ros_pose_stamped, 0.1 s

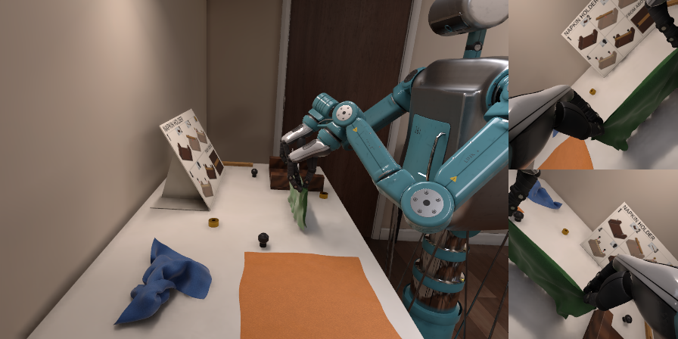R 484 -150 133, 0 0 -100, 100 9 0, 0, tips 14 38 124, 21 49 125, 4 49 125. L 479 66 134, 0 0 -100, -100 5 0, 0, tips 14 -35 126, 21 -48 125, 4 -47 126. Base. Camera 605 895 436, 0 -95 -30, -100 -2 4
right_pose: {position: {x: 0.4840, y: -0.1498, z: 0.1332}, orientation: {x: -0.674, y: -0.739, z: 0.001, w: 0.001}}
right_gripper: {position: 0.0000}
right_thumb: {thumb_x: 0.0137, thumb_y: 0.0381, thumb_z: 0.1243}
right_index: {index_x: 0.0212, index_y: 0.0493, index_z: 0.1253}
right_middle: {middle_x: 0.0045, middle_y: 0.0491, middle_z: 0.1249}
left_pose: {position: {x: 0.4790, y: 0.0656, z: 0.1337}, orientation: {x: -0.688, y: 0.725, z: 0.000, w: 0.000}}
left_gripper: {position: 0.0000}
left_thumb: {thumb_x: 0.0141, thumb_y: -0.0354, thumb_z: 0.1258}
left_index: {index_x: 0.0210, index_y: -0.0477, index_z: 0.1248}
left_middle: {middle_x: 0.0041, middle_y: -0.0473, middle_z: 0.1256}
base: {forward: 0.0000, left: 0.0000, turn_left: 0.000}

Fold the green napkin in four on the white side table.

right_pose: {position: {x: 0.4837, y: -0.1497, z: 0.1591}, orientation: {x: -0.674, y: -0.739, z: 0.001, w: 0.002}}
right_thumb: {thumb_x: 0.0170, thumb_y: 0.0546, thumb_z: 0.1179}
right_index: {index_x: 0.0196, index_y: 0.0368, index_z: 0.1201}
right_middle: {middle_x: 0.0048, middle_y: 0.0439, middle_z: 0.1222}
left_pose: {position: {x: 0.4788, y: 0.0656, z: 0.1596}, orientation: {x: -0.688, y: 0.726, z: 0.001, w: -0.001}}
left_thumb: {thumb_x: 0.0171, thumb_y: -0.0601, thumb_z: 0.1169}
left_index: {index_x: 0.0196, index_y: -0.0376, index_z: 0.1203}
left_middle: {middle_x: 0.0047, middle_y: -0.0411, middle_z: 0.1220}
